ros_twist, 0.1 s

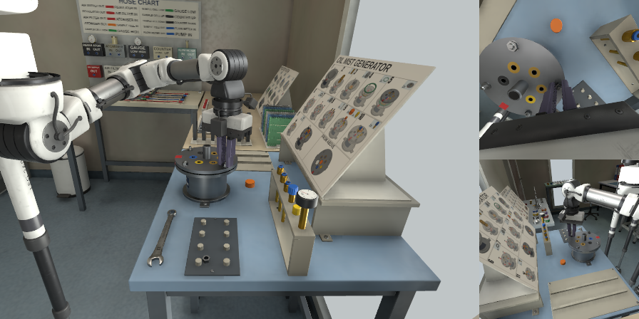R 627 14 965, 0 0 -100, 71 -71 0, 12. Camera 485 -579 1237, 26 88 -40, 96 -27 5

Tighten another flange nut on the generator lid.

twist: {linear: {x: 0.001, y: 0.000, z: 0.000}, angular: {x: -0.02, y: 0.04, z: -0.42}}
gripper: {position: 0.000}
